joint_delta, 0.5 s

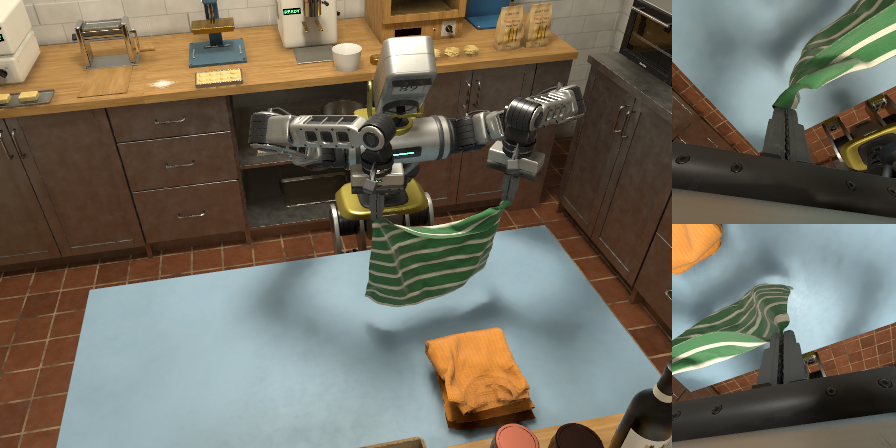R joints 135 30 -106 84 -53 102 62, 426 -144 1149, 0 1 -100, -17 -99 -1, 3. L joints 132 34 -101 85 -56 106 7, 425 168 1151, -1 0 -100, -70 -71 0, 2. Torso joints 348. Base. Camera 1424 -397 1932, -78 12 -62, 18 98 -2

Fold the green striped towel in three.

R464474488403461513426502 L465463492404464502436499
